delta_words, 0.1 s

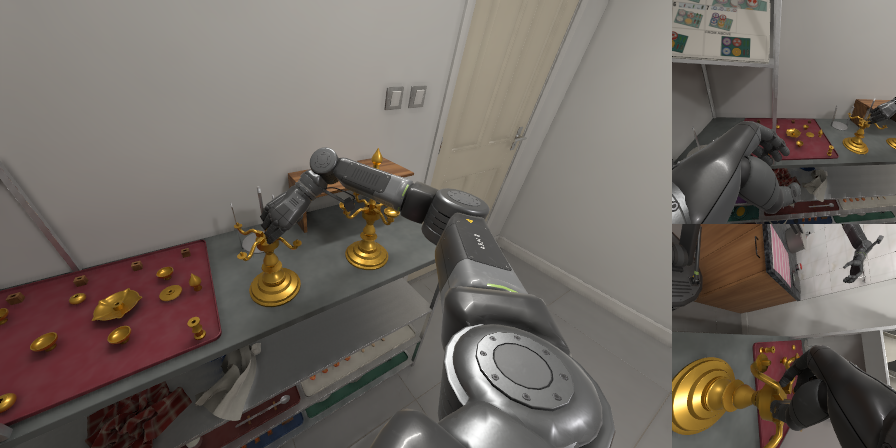R -151 385 513, -53 82 20, -40 -3 -92, 11, tips 15 29 125, 15 65 125, 6 44 71, -10 40 65, -22 40 58. L -438 219 -116, 42 71 56, 65 20 -74, 40, tips 15 -20 124, 21 -74 125, 4 -74 125, -12 -75 122, -27 -77 109. Base. Head -47 33. Camera 584, 1 56 83, 100 -2 0

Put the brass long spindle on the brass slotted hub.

R right 1 up 3 open 1t500500500i500500500m500500502r500500501l500500500 L open 1t500500500i500500500m500500500r500500500l500499500
